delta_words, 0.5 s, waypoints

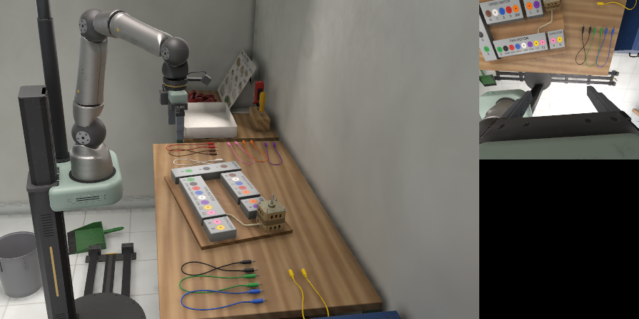R -159 536 1315, 0 100 0, 31 0 -95, 110. Base. Camera 1805, 2 43 90, 100 -5 0

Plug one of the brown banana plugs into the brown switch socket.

R right 0 B502516658
